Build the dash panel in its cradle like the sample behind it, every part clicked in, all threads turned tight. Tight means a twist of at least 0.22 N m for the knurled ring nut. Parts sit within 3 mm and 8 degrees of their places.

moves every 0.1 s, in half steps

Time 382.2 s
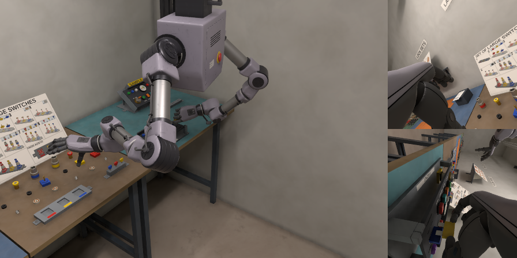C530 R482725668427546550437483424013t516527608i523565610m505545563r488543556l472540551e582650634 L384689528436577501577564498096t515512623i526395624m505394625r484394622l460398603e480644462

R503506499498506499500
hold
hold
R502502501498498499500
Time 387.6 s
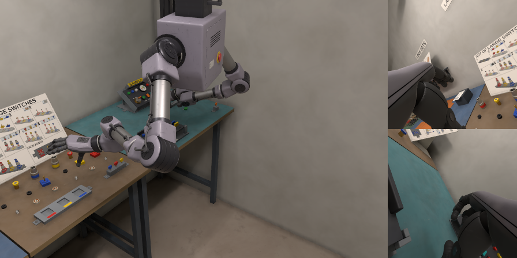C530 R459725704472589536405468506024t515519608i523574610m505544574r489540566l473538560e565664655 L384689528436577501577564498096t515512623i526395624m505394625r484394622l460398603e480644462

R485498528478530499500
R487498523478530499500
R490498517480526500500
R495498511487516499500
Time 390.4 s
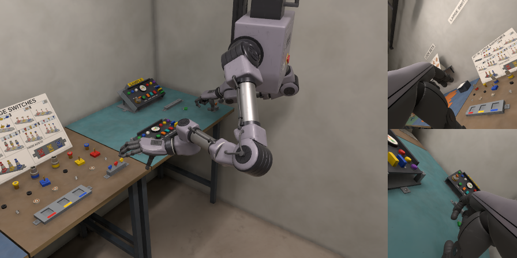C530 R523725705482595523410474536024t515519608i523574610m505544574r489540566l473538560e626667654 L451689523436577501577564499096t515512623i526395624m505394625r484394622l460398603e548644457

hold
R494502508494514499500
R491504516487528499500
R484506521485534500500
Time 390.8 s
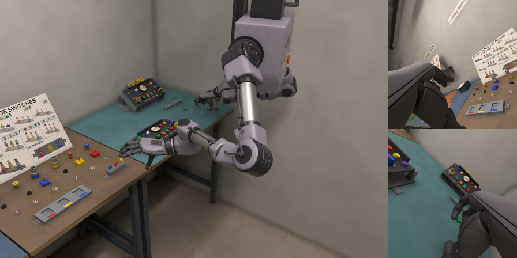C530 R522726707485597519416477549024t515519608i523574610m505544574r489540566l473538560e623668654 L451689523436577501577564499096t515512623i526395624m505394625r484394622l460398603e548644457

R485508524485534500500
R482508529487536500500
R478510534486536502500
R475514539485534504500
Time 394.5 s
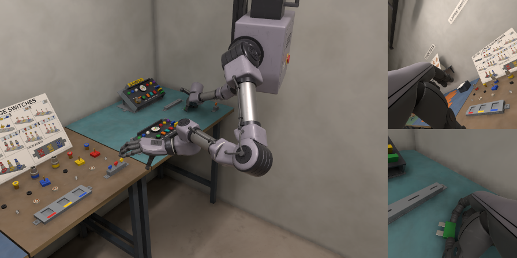C530 R498747745461592503527508596014t515525608i522565609m505544572r489540563l473538558e565672666 L451689523436577501577564499096t515512623i526395624m505394625r484394622l460398603e548644457

Ri500494498m500500497r500500497l500500498
Rm500500497r500500497l500500498
Rt501507498i500493497m500500497r500501497l500500498
R500496500i500492497m500500497r500501497l500500498
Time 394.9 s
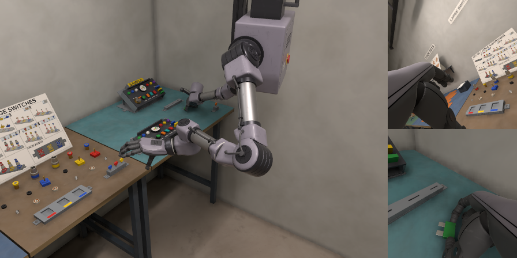C530 R497747745461592503527508596013t515526608i522564609m505544568r489540559l473538555e565672666 L451689523436577501577564499096t515512623i526395624m505394625r484394622l460398603e548644457

R500490500m500500497l500501498
R500484500t501508498m500500497r500501498l500501498
R502482501m500500497l500501498
R500474500i499491496m500501498r500501499
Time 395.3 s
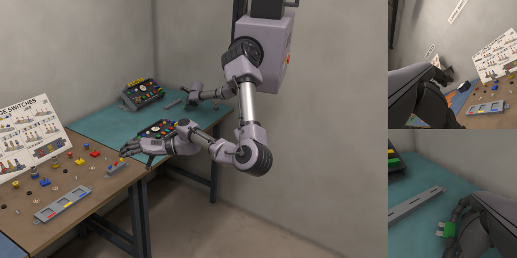C530 R497744745461592503527508596013t515526608i522564610m505544564r488542557l473539553e567672666 L451689523436577501577564499096t515512623i526395624m505394625r484394622l460398603e548644457

R499464502502498501500t501508497r500501499l500501499
R491452505505490502500t501509497
R485446509510482502500l500501499
R484452506511472501500t502509497i499490495
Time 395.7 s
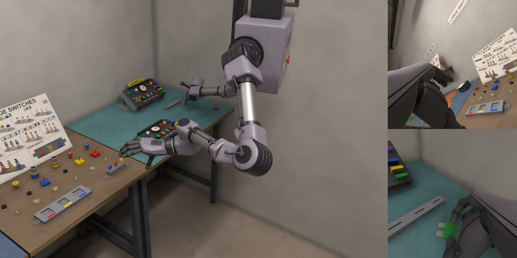C530 R496736746460592504522506597013t515526608i522564610m505545563r488543556l472540551e571673667 L451689523436577501577564499096t515512623i526395624m505394625r484394622l460398603e548644457

R487460500508466497500
R489466495510464493500
R489470491510464493500t502510497
R491476487510464493500i499489495
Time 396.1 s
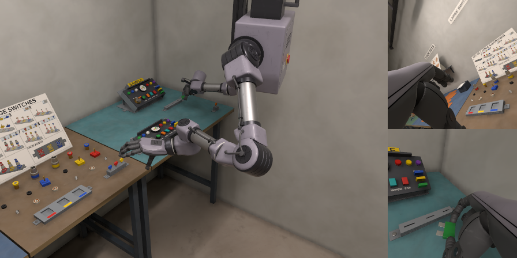C530 R493726745463593501495497600013t515526608i522564610m505545563r488543556l472540551e577673669 L451689523436577501577564499096t515512623i526395624m505394625r484394622l460398603e548644457

R493478486510464493500
R491478485510464492500i499489494
R492480483510464492500t502511496
R489482480511464494500i499488494
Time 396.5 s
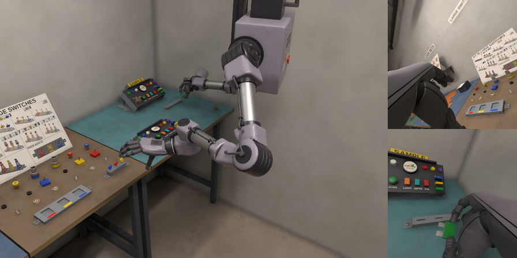C530 R492722742469595499468490594013t515526608i522564610m505545563r488543556l472540551e581672670 L451689523436577501577564499096t515512623i526395624m505394625r484394622l460398603e548644457

R491484476511466494500
R492484474513466495500t502512496
R492484474513464495500
R493486473513464495500i499487493
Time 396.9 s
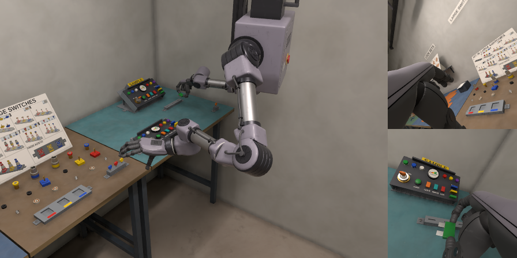C530 R490719737472596501447484583013t515526608i522564610m505545563r488543556l472540551e585673670 L451689523436577501577564499096t515512623i526395624m505394625r484394622l460398603e548644457

R493486468515464496500
R492488465514466498500
R492492464514466498500
R491492461514464498500
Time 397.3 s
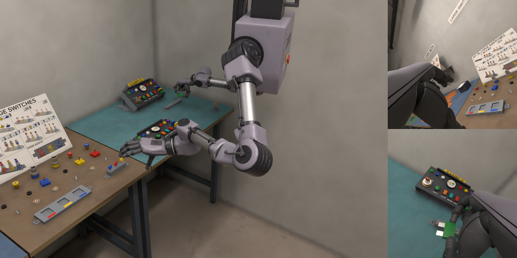C530 R489716729474596506425476562013t515526608i522564610m505545563r488543556l472540551e589673669 L451689523436577501577564499096t515512623i526395624m505394625r484394622l460398603e548644457

R492492459516466499500
R493494457515466500500
R494496455517466501500
R494496455517466501500
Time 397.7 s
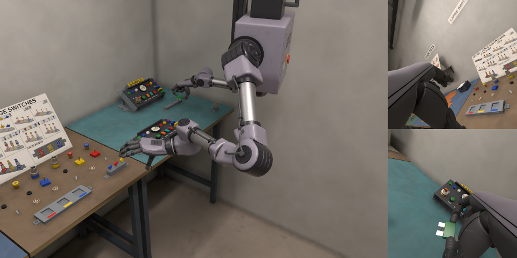C530 R487714720473596511412471537013t515526608i522564610m505545563r488543556l472540551e592674666 L451689523436577501577564499096t515512623i526395624m505394625r484394622l460398603e548644457

R493498453517466501500
R496500452518468504500
R496500452520468505500
R498502451520468505500
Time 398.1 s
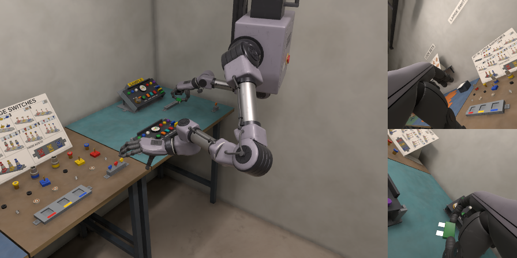C530 R486714710467593518407465510013t515526608i522564610m505545563r488543556l472540551e596675662 L451689523436577501577564499096t515512623i526395624m505394625r484394622l460398603e548644457

R496500450519468506500
R497500448521470507500
R498502446523470508500
R500504443524472511500
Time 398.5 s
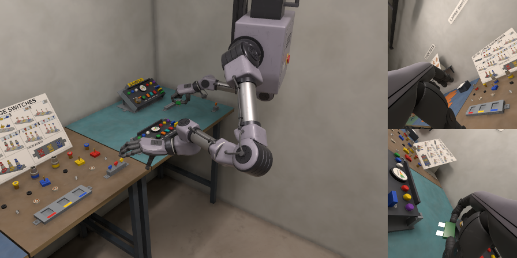C530 R485714701459588523409461487013t515526608i522564610m505545563r488543556l472540551e599676657 L451689523436577501577564499096t515512623i526395624m505394625r484394622l460398603e548644458

R500504443523472513500
R501506441524474511500
R500506438526476514500
R501508439526478514500
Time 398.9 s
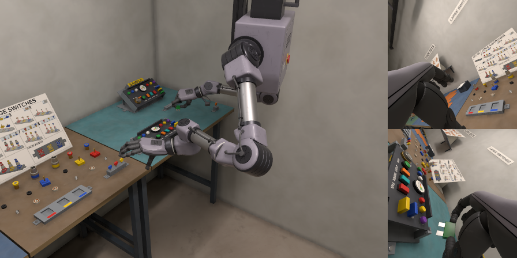C530 R485715687445578530419458460013t515526608i522564610m505545563r488543556l472540551e603677649 L451689523436577501577564499096t515512623i526395624m505394625r484394622l460398603e548644458

R503510440528480515500
R506514443531482514500
R506514448531484514500
R506516452534486513500
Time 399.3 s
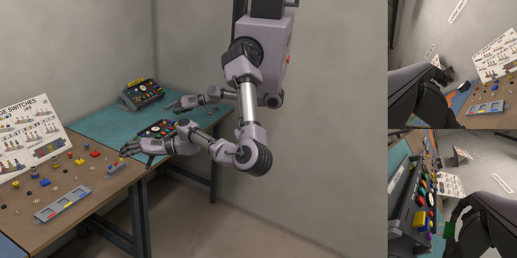C530 R485717674433564538429461441013t515526608i522564610m505545563r488543556l472540551e606678639 L451689523436577501577564499096t515512623i526395624m505394625r484394622l460398603e548644458

R508518459535490514500
R508520464534492511500
R510522469533494509500
R506514483523496504500
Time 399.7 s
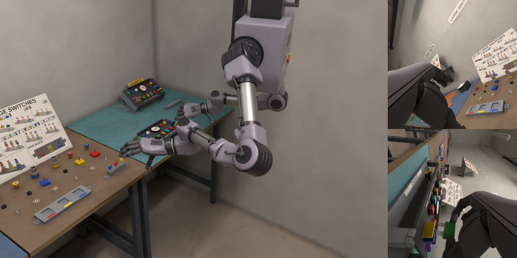C530 R487720667426548547436471429013t515526608i522564610m505545563r488543556l472540551e609677632 L451689523436577501577564499096t515512623i526395624m505394625r484394622l460398603e548644458

hold
hold
R500500500500500500500
hold
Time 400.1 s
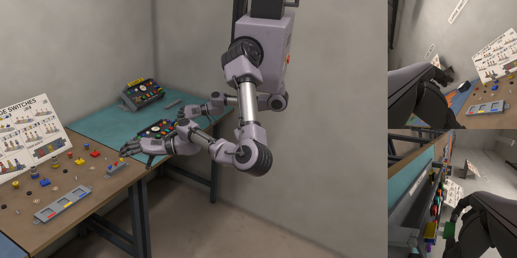C530 R487721666425544550437475427013t515526608i522564610m505545563r488543556l472540551e609677631 L451689523436577501577564499096t515512623i526395624m505394625r484394622l460398603e548644458

hold
R506518492509500500500
R509532484518500499500
R507526485515500500500
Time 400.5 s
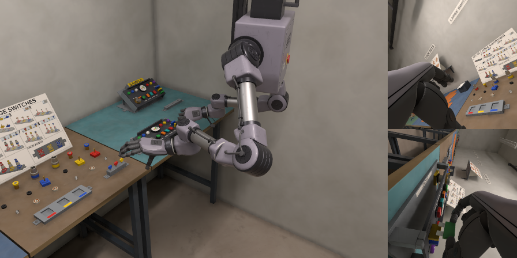C530 R488724665425541553436480425013t515526608i522564610m505545563r488543556l472540551e609677629 L451689523436577501577564499096t515512623i526395624m505394625r484394622l460398603e548644458

hold
R499500502
hold
hold
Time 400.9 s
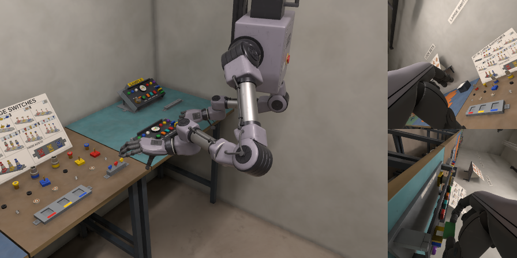C530 R488725664425539554437482425013t515526608i522564610m505545563r488543556l472540551e609677629 L451689523436577501577564499096t515512623i526395624m505394625r484394622l460398603e548644457

R500504500499502502500
R499506502498504504500
R499506502498504504500
R499506502
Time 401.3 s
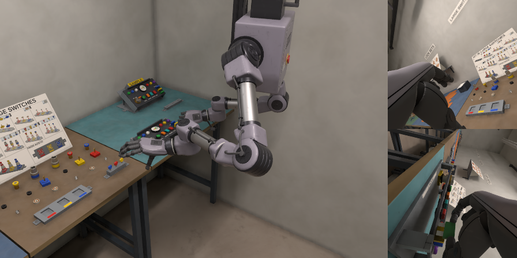C530 R488726664426538555435480426013t515526608i522564610m505545563r488543556l472540551e609677630 L451689523436577501577564499096t515512623i526395624m505394625r484394622l460398603e548644457

R500506500
R500506500
R500508500
R500508500
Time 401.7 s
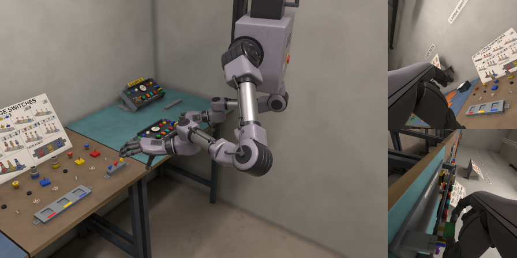C530 R488728664426538555435480427013t515526608i522564610m505545563r488543556l472540551e608677631 L451689523436577501577564499096t515512623i526395624m505394625r484394622l460398603e548644457

hold
hold
hold
R500504500
R500510500
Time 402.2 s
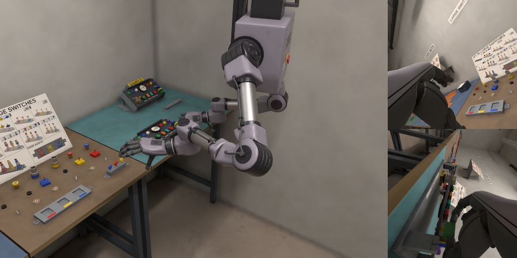C530 R488728664426538555435480427013t515526608i522564610m505545563r488543556l472540551e608677631 L451689523436577501577564499096t515512623i526395624m505394625r484394622l460398603e548644457

hold
R500504500t502509497i499490494
Rt501503499i500496498
Rt500499500i500501500
